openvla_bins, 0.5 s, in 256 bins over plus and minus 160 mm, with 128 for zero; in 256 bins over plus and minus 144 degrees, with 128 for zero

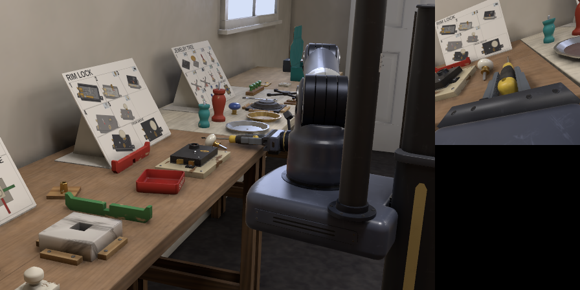R 97 -21 1847, -94 -6 35, 35 -25 90, 33. Base. Camera 1266, 2 -96 -27

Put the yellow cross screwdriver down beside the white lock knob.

126 130 129 128 128 128 0 128 128 128
